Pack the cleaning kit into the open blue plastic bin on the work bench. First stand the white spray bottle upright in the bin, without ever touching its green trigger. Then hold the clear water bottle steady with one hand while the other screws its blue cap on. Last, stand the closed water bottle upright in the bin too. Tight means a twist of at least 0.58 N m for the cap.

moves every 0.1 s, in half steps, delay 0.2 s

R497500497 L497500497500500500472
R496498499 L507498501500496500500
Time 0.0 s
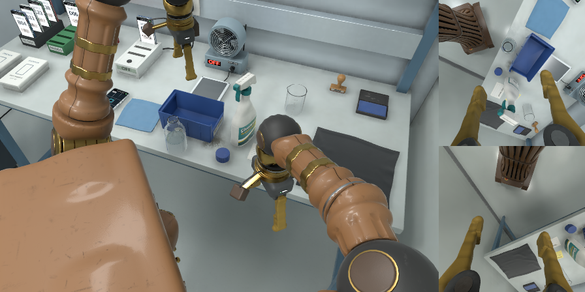C549 R526662345500600500462500593100e535584272 L478647449500600499463501593100e453557383

L524496502500492500500
L557496506500482500500
L589496509500472500500
L616496513500462500500
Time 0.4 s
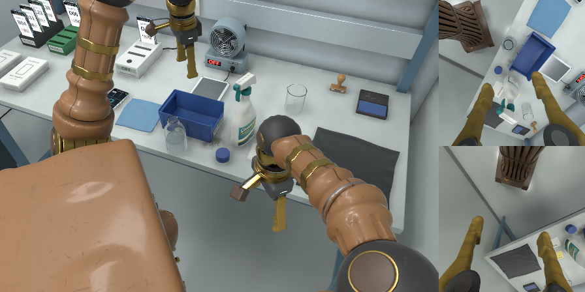C549 R526662345500600500462500593100e535584272 L481646449500600499460501591072e454557383

L632496513500456500500
L635494513501456498500
L632494510501458498500
L610496508501464498500e586588537
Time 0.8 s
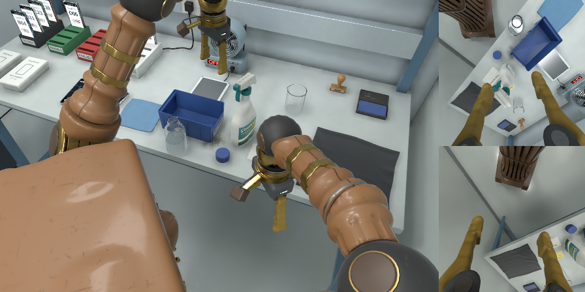C549 R526662345500600500462500593100e535584272 L502646451499600499440500580072e467563384

L581498505501472498500e569580536
L547498503501482498500e549562532
hold
hold
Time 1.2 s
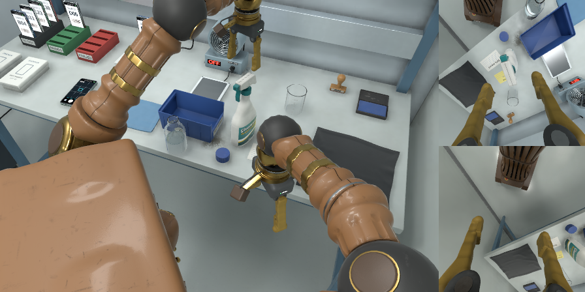C549 R526662345500600500462500593100e535584272 L521645453499600500424500565072e479574386

L497498497
hold
hold
hold
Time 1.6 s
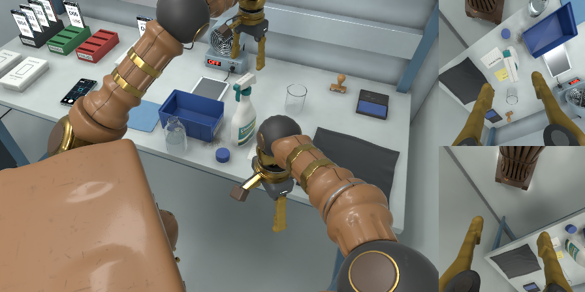C549 R526662345500600500462500593100e535584272 L522645453500600500423500564072e480575387

hold
L493498496
hold
hold
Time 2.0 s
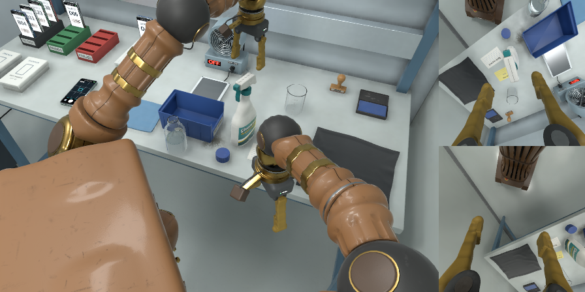C549 R526662345500600500462500593100e535584272 L522645453500600500423500564072e480575387

L494498498
hold
hold
L497512497
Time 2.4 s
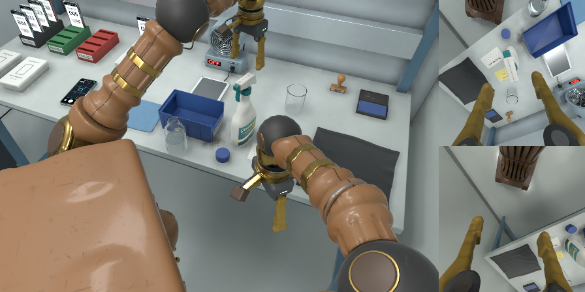C549 R526662345500600500462500593100e535584272 L522645453500600500423500564072e480575387

L497528497
L498556499
L499576502
L499580502
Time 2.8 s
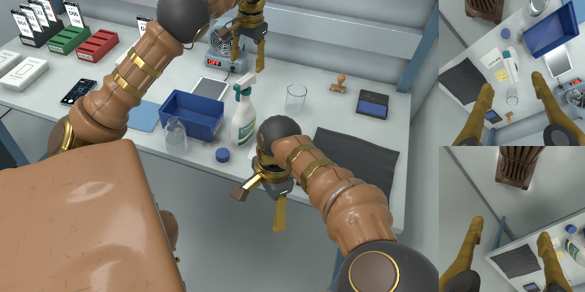C549 R526662345500600500462500593100e535584272 L522648453500600500423500564072e481575387

L497574500500500500474
L497556497
L495542496
L497524497
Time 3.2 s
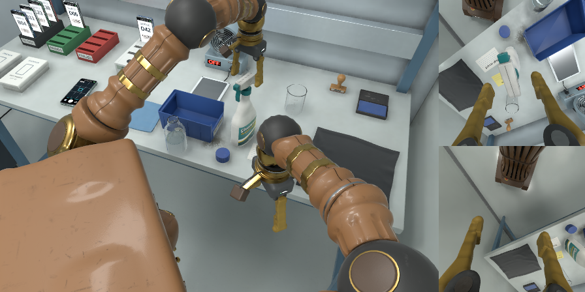C549 R526662345500600500462500593100e535584272 L523662454500600500423500564065e483579389

hold
hold
L494498498501500498460
L494496498501500498460
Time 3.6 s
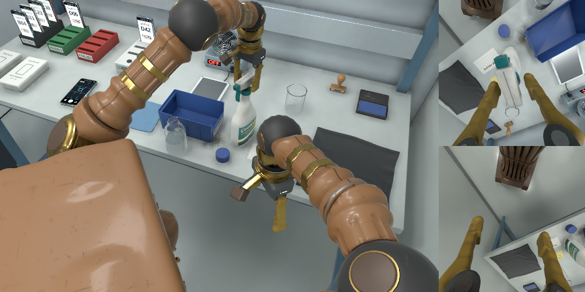C549 R526662345500600500462500593100e535584272 L523666454500600500423500564046e484581390

L495496496500500500460
L497498497500500500469
hold
hold
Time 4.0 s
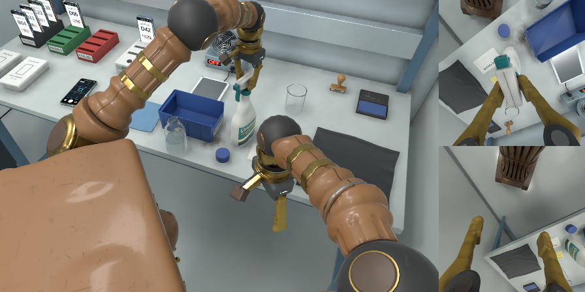C549 R526662345500600500462500593100e535584272 L523666454500600500423500564023e484581390

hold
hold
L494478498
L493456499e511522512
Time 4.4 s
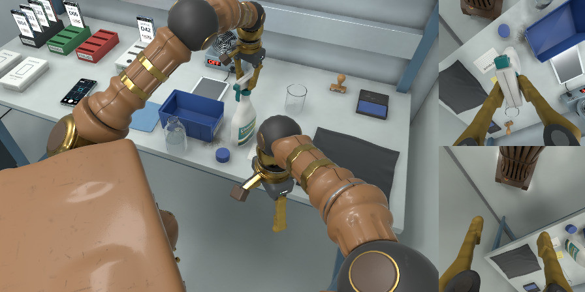C549 R526662345500600500462500593100e535584272 L523666454500600500423500564023e484581390

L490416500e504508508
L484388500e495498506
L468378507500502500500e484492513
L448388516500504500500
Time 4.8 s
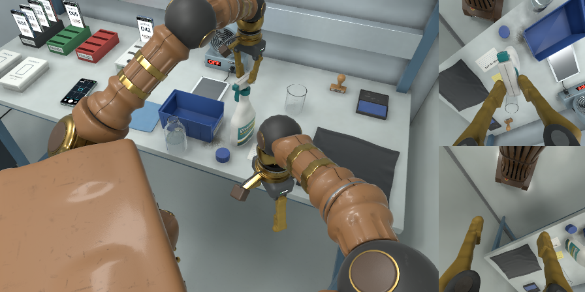C549 R526662345500600500462500593100e535584272 L522657454500600500423500564025e483579389

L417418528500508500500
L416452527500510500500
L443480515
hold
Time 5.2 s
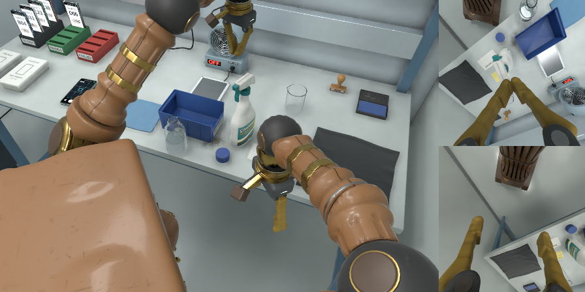C549 R526662345500600500462500593100e535584272 L512639458500600500425500566000e476572388

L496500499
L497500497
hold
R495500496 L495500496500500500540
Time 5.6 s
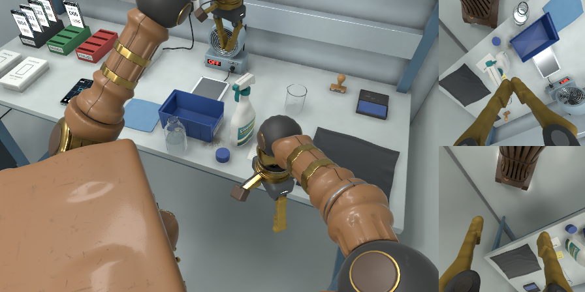C549 R526662345500600500462500593100e535584272 L508638459500600500426500568000e472569390

L508506491500498500540
L524512483500496500540
L549526475500494500540
L569540466500492500538
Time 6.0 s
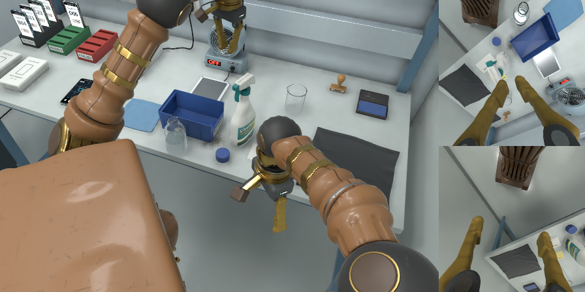C549 R526662344500600500462500593100e535584272 L509639459500600500426500567024e472569389

L565566468500492500500
L543590476
L517600488
L501594496500498497474
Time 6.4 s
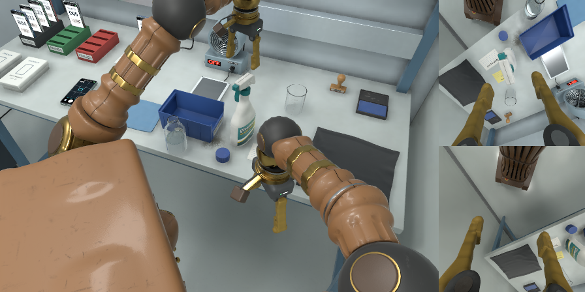C549 R526662344500600500462500593100e535584272 L520647454499600500423500564072e479574388

L497576497
L497556497
L497534497e530548520
hold
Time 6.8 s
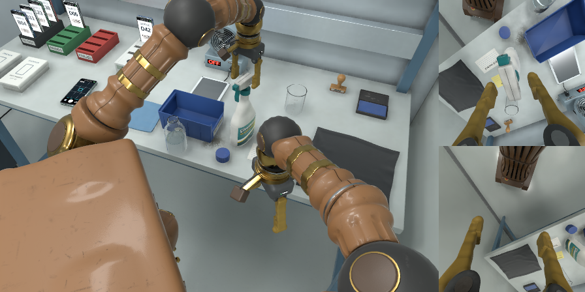C549 R526662344500600500462500593100e535584272 L522663453500600500422500563049e483579389

hold
L495498496500500500460
L495498496500500500460
L497498497500500500460
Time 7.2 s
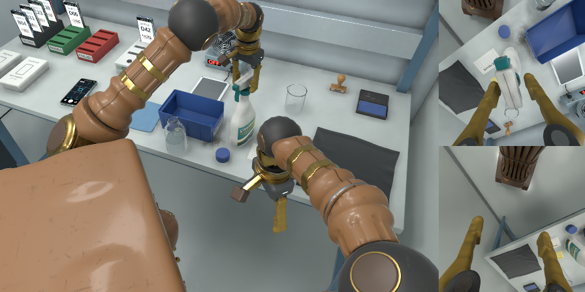C549 R526662344500600500462500593100e535584272 L522667453500600500422500563046e485581390

L496498499501500498473
hold
hold
hold
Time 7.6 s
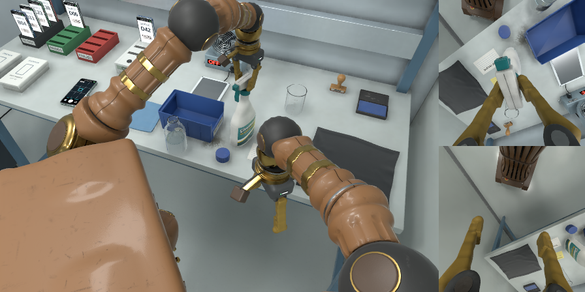C549 R526662344500600500462500593100e535584272 L522667453500600500422500563023e485581390

hold
L497486497
L497474497
L496456499
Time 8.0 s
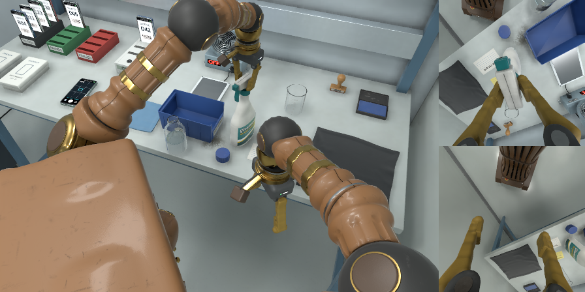C549 R526662344500600500462500593100e535584272 L522667453500600499422500563023e484581390

L491440498
L488410498
L483388502
L465380510501502498500
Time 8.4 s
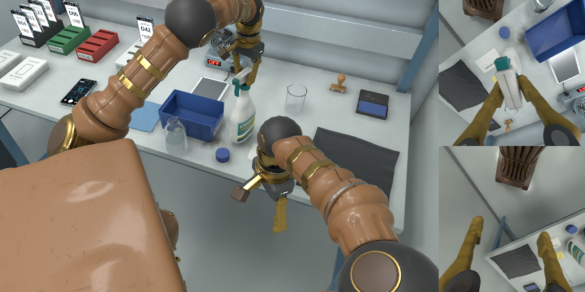C549 R526662344500600500462500593100e535584272 L521660453500600499422500563023e483579389

L442390517503506500500
L412422528503510500500
L391454537501514498500e471496535
L379482543500516500500e469500544
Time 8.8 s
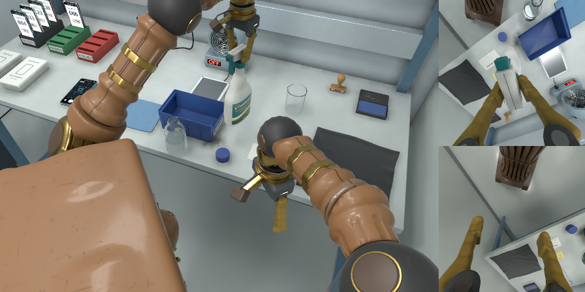C549 R526662344500600500462500593100e535584272 L515641456500600500424500565023e477572388

L376492543500516500500
L376496543502516501500
L375496542500516500500
L378496542500516500500
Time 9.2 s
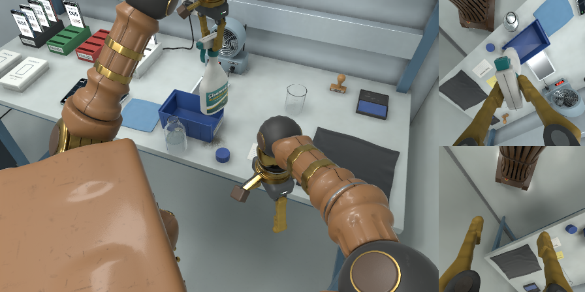C549 R526662344500600500462500593100e535584272 L495638464500600500430500572023e467567391

L383498541500516500500
L404496532501512498500
L430494522501510498500
L461492509
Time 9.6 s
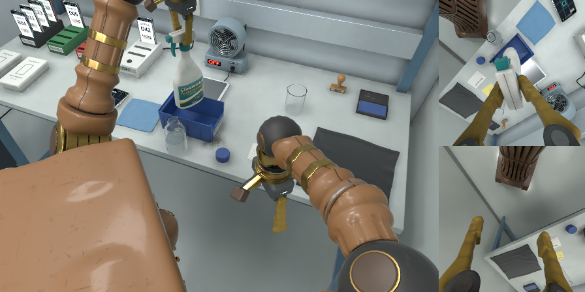C549 R526662344500600500462500593100e535584272 L474639472500600500438500578023e455564398

hold
L494494498
hold
hold
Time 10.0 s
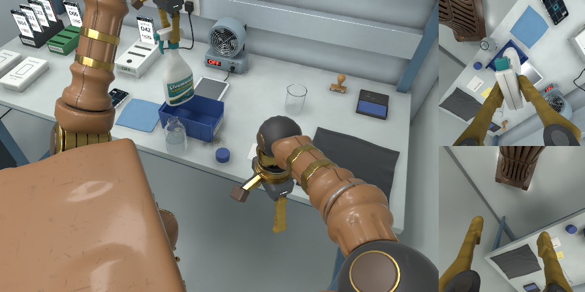C549 R526662344500600500462500593100e535584272 L468639475501600500440500580023e449563401

hold
hold
L498492496
L498492493
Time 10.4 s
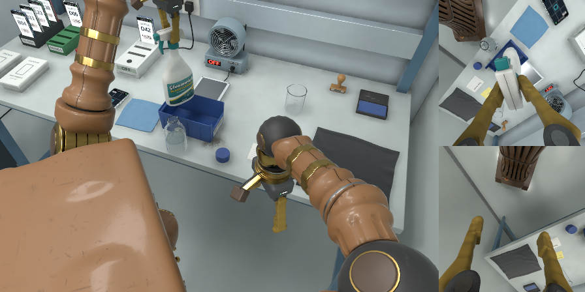C549 R526662344500600500462500593100e535584272 L467639475501600500440500580023e449564401

hold
hold
hold
L497492497
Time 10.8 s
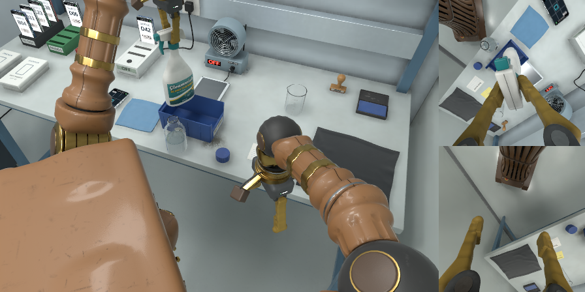C549 R526662344500600500462500593100e535584272 L468639475501600500440500580023e449563401

hold
L495500496500498500500
L494514498499498502500
L493536499499498502500
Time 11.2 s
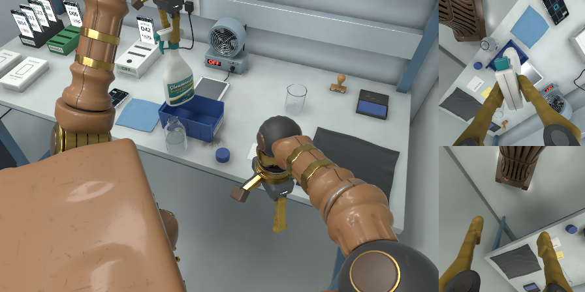C549 R526662344500600500462500593100e535584272 L468639475501600500440500580023e449563401

L494562501e542540534
L494580498
L495586496
L497574495
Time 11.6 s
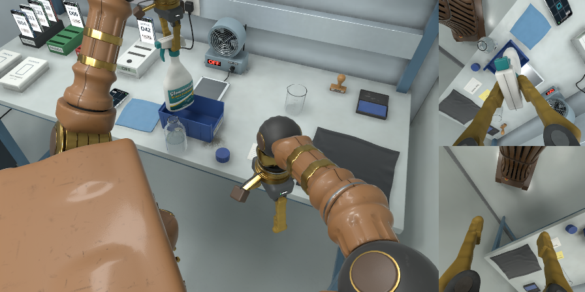C549 R526662344500600500462500593100e535584272 L467648475500600500439500579023e451565403

L497556495
L495538496
L495524496
R497498497 L497520497500500500533
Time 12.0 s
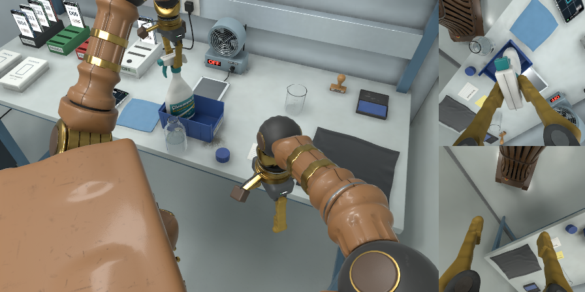C549 R526662345500600500462500593100e535584272 L467662475500600499439500579023e453569407

hold
hold
hold
hold
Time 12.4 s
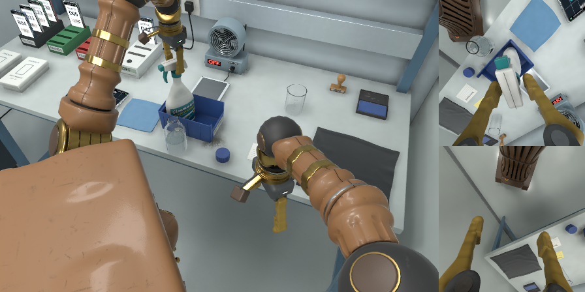C549 R526662344500600500462500593100e535584272 L467665475500600499439500579052e453571409

hold
hold
hold
hold
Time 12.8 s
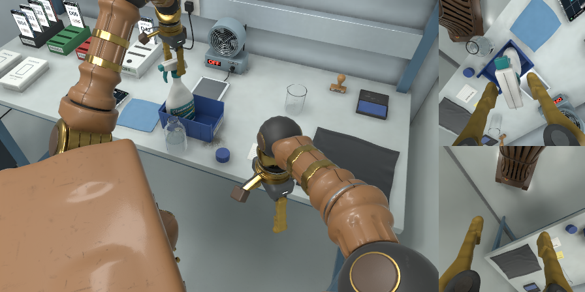C549 R526662344500600500462500593100e535584272 L467665475500600499439500579056e453571409

hold
L496498499
hold
hold
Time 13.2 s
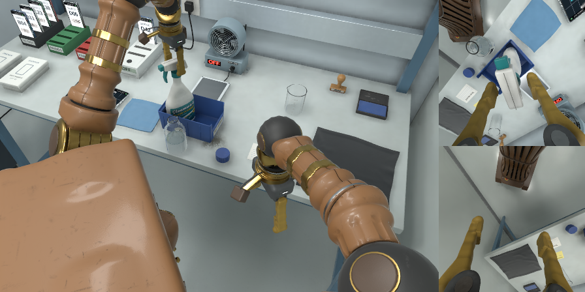C549 R526662344500600500462500593100e535584272 L467665475500600499439500579056e453571409

R497506510507510501500 L496480499
R498516522516522500500 L496456499
R500532541528542500500 L496420492
R500542557540558502500 L496400483500494500510
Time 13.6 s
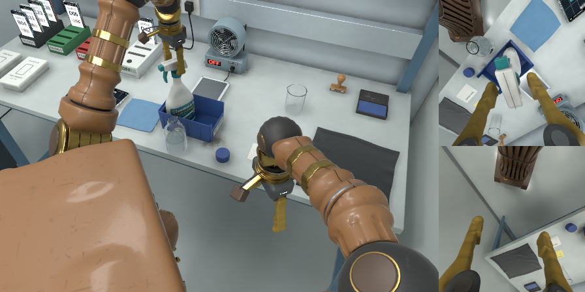C549 R526663345500600502465498594100e535585272 L467664475500600499439500579056e453571409

R500550570550568508500 L494414469500468500500
R500554575554572513500 L492444460500440500500
R499552574554568519500 L493474452499422502500e565504463
R497548570552564522500 L495488449499420502500e570510462
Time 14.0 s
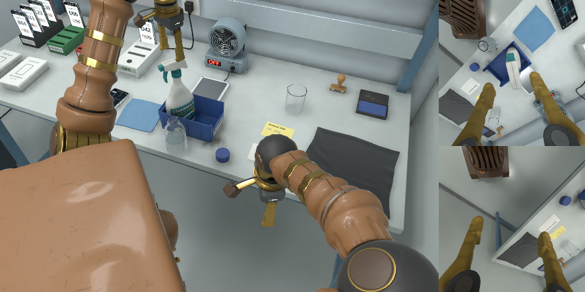C549 R527671356503597525500475597100e535585273 L467649472500600500431500572066e452565402

R494546560548556524500e496524543 L492494450499424502500e568514465
R491546552542550527500e521556531 L492498450500428500500
R492542550541544529500e562608507 L493498452500432500500
R496542559547546534500 L495500449500428500500
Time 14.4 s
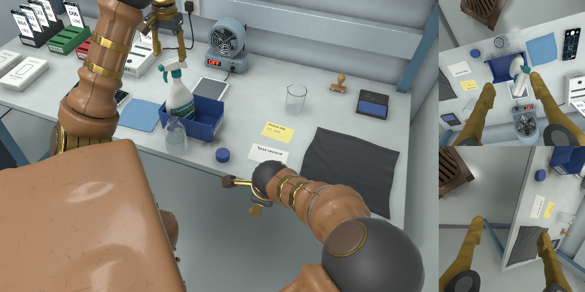C549 R528680368506586551539451578100e532585279 L466647463500600499405500532066e459563393

R501546568554552542500 L495500444500420500500
R503552572560554550500 L492506444500412500500
R503554575561552555500 L489510447500408500500
R505554572563546559500 L491516454499406502500e574544473
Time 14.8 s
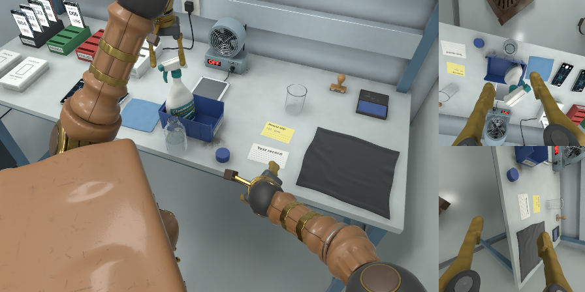C549 R528688380506569572569445547100e545609277 L465647454500600500401500486066e465562384

R507556573563540562500 L495520459499406502500e575550479
R506556568562534564500 L495526465500406500500e571554486
R506554565559528564500 L494532469500406500500e566554492
R504548552549522554500 L493538476500406500500e564558501
